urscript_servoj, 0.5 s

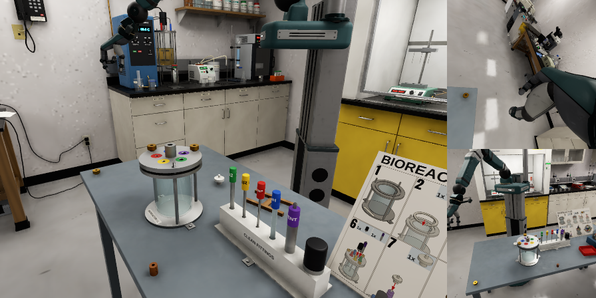R joints -2 53 84 5 -1, 736 37 401, 1 -1 -100, 100 4 1, 21, tips 15 21 124, 15 72 125, 6 43 74. Torso joints 968. Base. Camera 205 1105 478, 7 -93 -35, -100 -8 1
servoj([-0.0332, 0.9303, 1.4659, 0.0932, -0.0089])
rq_move(199)
set_thumb([0.015, 0.021, 0.124])
set_index([0.015, 0.072, 0.125])
set_middle([0.006, 0.043, 0.074])
set_torso([0.968])
set_base([0.000, 0.000, 0.0000])

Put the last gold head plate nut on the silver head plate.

servoj([-0.0335, 0.9231, 1.4669, 0.0998, -0.0086])
set_index([0.015, 0.071, 0.125])
set_torso([0.928])
set_base([0.000, 0.000, 0.0004])
